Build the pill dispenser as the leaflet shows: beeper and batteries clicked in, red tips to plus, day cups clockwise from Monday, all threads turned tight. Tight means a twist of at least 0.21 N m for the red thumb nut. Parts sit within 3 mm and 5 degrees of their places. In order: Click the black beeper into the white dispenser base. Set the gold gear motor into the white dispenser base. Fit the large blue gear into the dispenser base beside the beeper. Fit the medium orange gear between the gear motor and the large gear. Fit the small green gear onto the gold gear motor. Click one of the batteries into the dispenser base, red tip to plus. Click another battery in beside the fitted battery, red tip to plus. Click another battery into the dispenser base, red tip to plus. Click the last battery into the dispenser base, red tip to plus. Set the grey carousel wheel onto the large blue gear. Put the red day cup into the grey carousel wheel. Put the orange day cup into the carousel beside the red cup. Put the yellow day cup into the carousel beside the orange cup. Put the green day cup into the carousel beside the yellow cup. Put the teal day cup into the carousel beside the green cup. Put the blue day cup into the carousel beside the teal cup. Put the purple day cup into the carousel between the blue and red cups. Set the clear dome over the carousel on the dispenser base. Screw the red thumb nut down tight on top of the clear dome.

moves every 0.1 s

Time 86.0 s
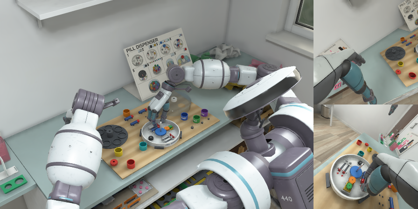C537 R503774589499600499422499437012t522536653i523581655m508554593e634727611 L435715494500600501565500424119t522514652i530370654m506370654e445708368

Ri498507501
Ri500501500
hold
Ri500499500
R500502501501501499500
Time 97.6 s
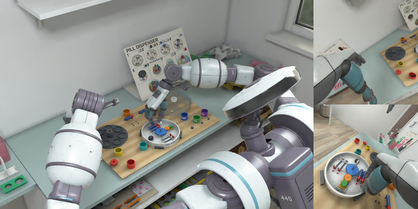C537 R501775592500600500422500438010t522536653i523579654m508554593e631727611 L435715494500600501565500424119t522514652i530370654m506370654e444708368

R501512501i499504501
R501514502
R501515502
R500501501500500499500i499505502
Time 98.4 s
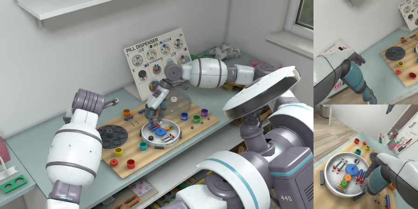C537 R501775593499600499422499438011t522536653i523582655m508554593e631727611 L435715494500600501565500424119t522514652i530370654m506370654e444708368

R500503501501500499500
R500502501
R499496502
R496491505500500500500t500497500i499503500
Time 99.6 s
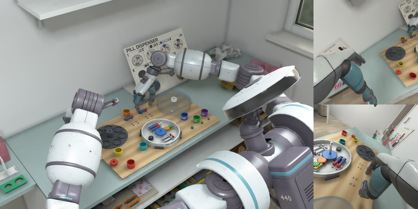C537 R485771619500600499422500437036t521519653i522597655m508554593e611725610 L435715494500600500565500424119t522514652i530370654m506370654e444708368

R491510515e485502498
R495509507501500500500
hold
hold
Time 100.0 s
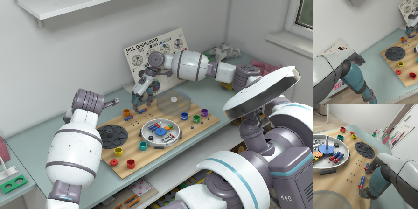C537 R483774622501600500422500437036t521519653i522597655m508554593e607726609 L435715494500600500565500424119t522514652i530370654m506370654e444708368

hold
hold
hold
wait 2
R500505501501499500500
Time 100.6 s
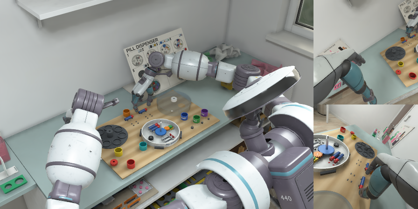C537 R483774622500600500422501437036t521519653i522597655m508554593e608726609 L435715494500600500565500424119t522514652i530370654m506370654e444708368

R500509501501498500500
R500512501
R500510500t500502500i500498500
R500508500t500506500i500495500
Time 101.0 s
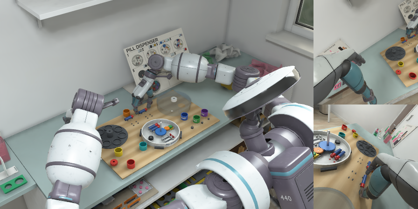C537 R483778622501600501423501436035t521520653i522596655m508554593e607728609 L435715494500600500565500424119t522514652i530370654m506370654e444708368

R500505500i500494500
Ri500494500
Rt500504500i501493500
Rt500499500i500498499
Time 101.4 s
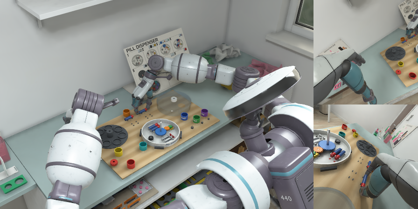C537 R483779622500600501423501436028t521524653i522592655m508554593e607729609 L435715494500600501565500424119t522514652i530370654m506370654e445708368

Rt501504500i501494499m500500499
Rt501508498i501490498m500499496
Rt501512498i502488498
Rm500500496
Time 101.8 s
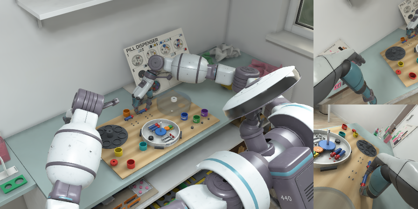C537 R483779622500600501423501436026t522525653i522590655m508553590e607729609 L435715494500600500565500424119t522514652i530370654m506370654e444708368

R500498500t501511498i502487498m500500496
R500494499m500500496
R500485498i501488498m500500496
R502475495t501512498m500500496
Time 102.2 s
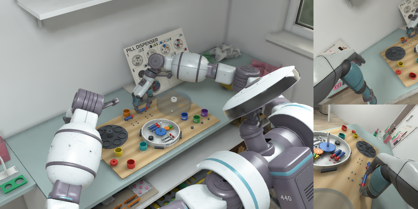C537 R483775621501600501423501436026t522525653i522589655m508554585e607728609 L435715494500600500565500424119t522514652i530370654m506370654e444708368

R506466488e509482504
R512462479m500500496
R519461468
R525466456499501500500e532485506
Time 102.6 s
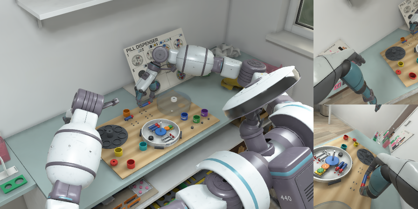C537 R489761611500600502423501436026t522525653i522589655m508554580e614721611 L435715494500600501565500424119t522514652i530370654m506370654e445708368

R529473449m500502498
R532480444
R533489442e535494502
R533497441
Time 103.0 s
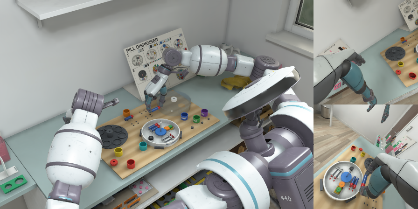C537 R501754589500600502422501437027t522525653i522589655m508556579e628717612 L435715494501600501565500424119t522514652i530370654m506370654e444708368

R532506443499501499500
R530515446e527506499
R526524455e521508498
R520531466e517512498
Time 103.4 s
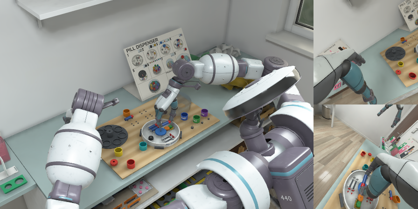C537 R513761569501600502422502438027t522525653i522589655m508556579e639718612 L435715494500600501565500424119t522514652i530370654m506370654e444708368

R512534479e510515498
R506532489e507513499
R501525496
R501518499
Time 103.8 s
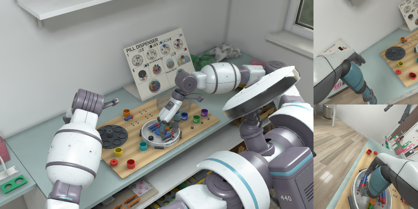C537 R515773565501600501422502438027t522525653i522589655m508556579e642723611 L435715494500600500565500424119t522514652i530370654m506370654e444708368

R500510500
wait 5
R500500500
hold
hold
hold
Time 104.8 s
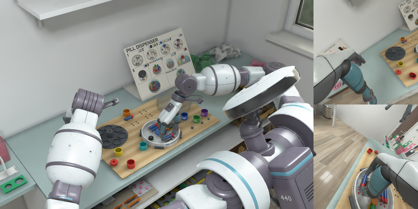C537 R515774565501600501422501438027t522525653i522589655m508556579e642725611 L435715494500600500565500424119t522514652i530370654m506370654e444708368

R500501501500498500500
R500502501
R500503501
R500503500
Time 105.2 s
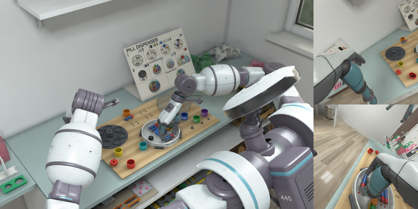C537 R515775565501600501423501436027t522525653i522589655m508556579e642725611 L435715494500600500565500424119t522514652i530370654m506370654e444708368

R500503500
R500503500
R500503500
R500502500
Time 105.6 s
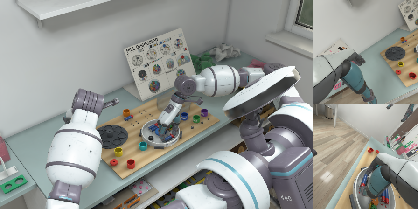C537 R515776565501600501423501436027t522525653i522589655m508556579e642726611 L435715494500600500565500424119t522514652i530370654m506370654e444708368

R500501500
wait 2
Rt501506499i501494499
Rt500499500i500499500
Ri500501500
hold
Rt500499500i500501500
Ri500501500
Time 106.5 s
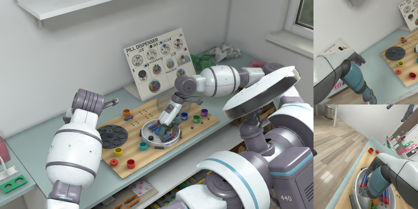C537 R515776565501600501423501436030t522523653i522591655m508556579e642726611 L435715494500600500565500424119t522514652i530370654m506370654e444708368

Rt500496500i500504500
hold
Rt500498500
Rm500499505
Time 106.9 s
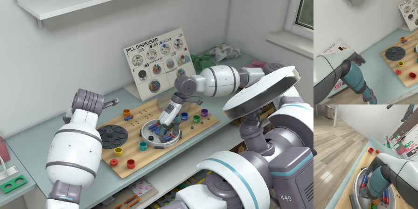C537 R515777565501600501423501436035t521520653i522595655m508556579e642726611 L435715494500600500565500424119t522514652i530370654m506370654e444708368

Rm500500507
Rm500500507
Rm500500507
Rm500499506
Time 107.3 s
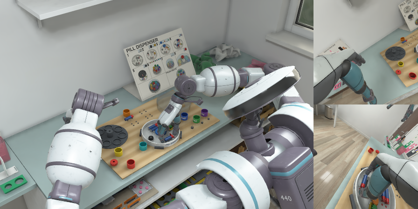C537 R515777565501600501423501436035t522520653i522595655m508555587e642726611 L435715494500600500565500424119t522514652i530370654m506370654e444708368

Rm500499506
R500499500
R500495500
R500491500
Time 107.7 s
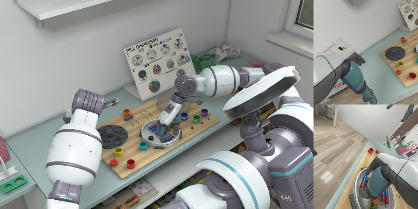C537 R515776565501600501423501436035t522520653i522595655m508554593e642726611 L435715494500600500565500424119t522514652i530370654m506370654e444708368

R500489500
R500489500t500502500i500499500
R501493501t500505500i500495500
R503498503t500509500i501492500
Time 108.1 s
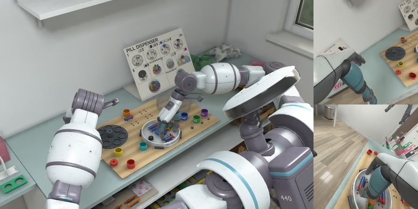C537 R515772565501600501423501436032t522521653i522594655m508554593e642724611 L435715494500600500565500424119t522514652i530370654m506370654e444708368

R506501506t500511500i501490500
R507501507t500510500i501489500
R508501508t500508500i500495500
R507501508t500502500i500496500e509498499
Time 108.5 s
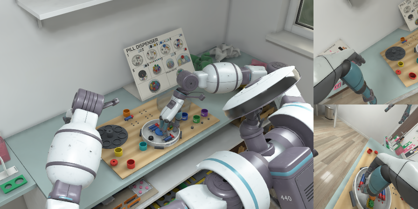C537 R518772568501600501423501436015t522533653i523582655m508554593e645725611 L435715494500600500565500424119t522514652i530370654m506370654e444708368

R506501507t500502500i500498500e507498499
R504500505t500503499i501494499m500500499e506496500
Rt499500500i500499500m500501500e503499500
Rt500501500i500499500
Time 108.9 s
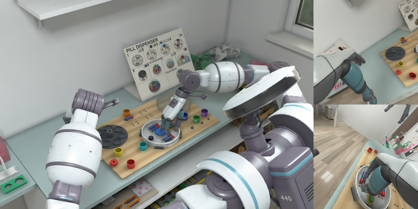C537 R520772570501600501423501437010t522536653i524578654m509554592e647724611 L435715494500600500565500424119t522514652i530370654m506370654e444708368

Rt501507499i501494499m500500498
Rt500500501i500501500m500500501
Rt500499500m500500501
R500501500t499497501
